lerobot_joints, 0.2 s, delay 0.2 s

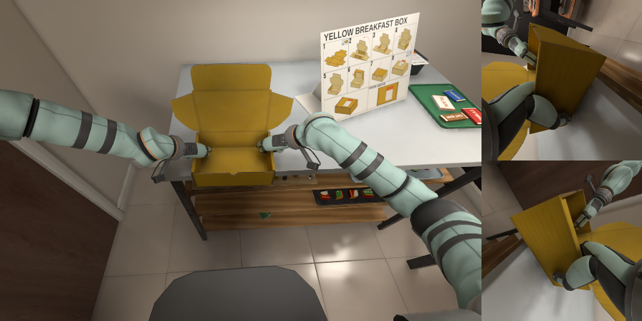R joints 36 41 -34 101 78 -66 -31, 511 -126 889, 43 -3 -90, 11 99 2, 4, tips 13 33 102, 17 49 103, 4 50 104. L joints 94 49 -120 102 0 -17 66, 517 96 879, 53 5 -85, -9 100 1, 5, tips 10 -32 103, 17 -49 104, 4 -50 105. Torso joints 285. Base. Camera 111 -6 1403, 58 -4 -81, -7 -100 0
{"right_j1.pos": 35.8, "right_j2.pos": 40.5, "right_j3.pos": -34.4, "right_j4.pos": 101.4, "right_j5.pos": 77.8, "right_j6.pos": -66.4, "right_j7.pos": -31.0, "right_grip.pos": 5, "right_thumb_x.pos": 12.8, "right_thumb_y.pos": 33.5, "right_thumb_z.pos": 102.3, "right_index_x.pos": 17.3, "right_index_y.pos": 49.2, "right_index_z.pos": 103.4, "right_middle_x.pos": 3.7, "right_middle_y.pos": 50.5, "right_middle_z.pos": 104.0, "left_j1.pos": 93.8, "left_j2.pos": 48.6, "left_j3.pos": -119.8, "left_j4.pos": 101.8, "left_j5.pos": -0.2, "left_j6.pos": -16.8, "left_j7.pos": 65.7, "left_grip.pos": 6, "left_thumb_x.pos": 9.7, "left_thumb_y.pos": -32.0, "left_thumb_z.pos": 103.3, "left_index_x.pos": 16.9, "left_index_y.pos": -49.4, "left_index_z.pos": 103.7, "left_middle_x.pos": 3.8, "left_middle_y.pos": -50.0, "left_middle_z.pos": 105.2, "t1.pos": 284.9, "forward.pos": 0.0, "left.pos": 0.0, "turn_left.pos": 0.0}

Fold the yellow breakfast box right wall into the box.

{"right_j1.pos": 35.2, "right_j2.pos": 41.0, "right_j3.pos": -33.6, "right_j4.pos": 100.8, "right_j5.pos": 79.9, "right_j6.pos": -65.0, "right_j7.pos": -33.8, "right_grip.pos": 0, "right_thumb_x.pos": 15.8, "right_thumb_y.pos": 55.6, "right_thumb_z.pos": 92.2, "right_index_x.pos": 16.6, "right_index_y.pos": 35.3, "right_index_z.pos": 98.0, "right_middle_x.pos": 3.9, "right_middle_y.pos": 39.8, "right_middle_z.pos": 99.6, "left_j1.pos": 92.3, "left_j2.pos": 48.7, "left_j3.pos": -118.7, "left_j4.pos": 101.2, "left_j5.pos": -1.5, "left_j6.pos": -16.3, "left_j7.pos": 65.4, "left_grip.pos": 0, "left_thumb_x.pos": 15.6, "left_thumb_y.pos": -47.4, "left_thumb_z.pos": 97.9, "left_index_x.pos": 16.8, "left_index_y.pos": -48.0, "left_index_z.pos": 103.4, "left_middle_x.pos": 3.5, "left_middle_y.pos": -43.8, "left_middle_z.pos": 103.2, "t1.pos": 284.6, "forward.pos": -0.1, "left.pos": 0.0, "turn_left.pos": 0.0}
